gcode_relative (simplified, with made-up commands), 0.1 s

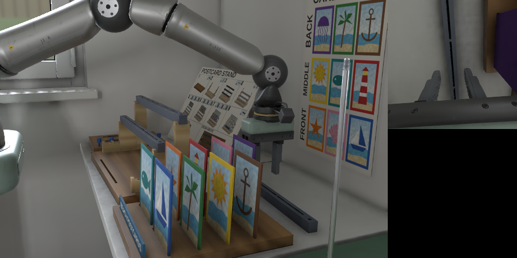R 675 -258 65, 0 0 -100, -100 3 0, 40. Base. Camera 226 -974 348, 35 91 -22, 93 -35 0

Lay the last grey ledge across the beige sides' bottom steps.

G91 G1 X-0.2 Y0.0 Z-9.8 A0.0 B0.0 C-0.4 S40.0
